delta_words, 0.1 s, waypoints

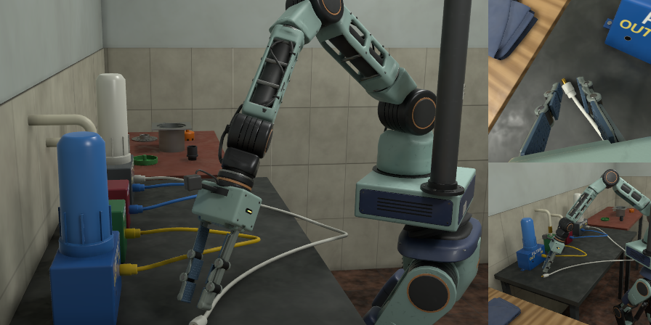R -74 443 937, -31 87 -39, -78 0 62, 32. Base. Camera 1345, 0 23 97, 100 -1 0

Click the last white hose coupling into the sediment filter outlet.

R right 6 down 21 away 3 tipaway 2 ccw 14 tipright 1 B501499500
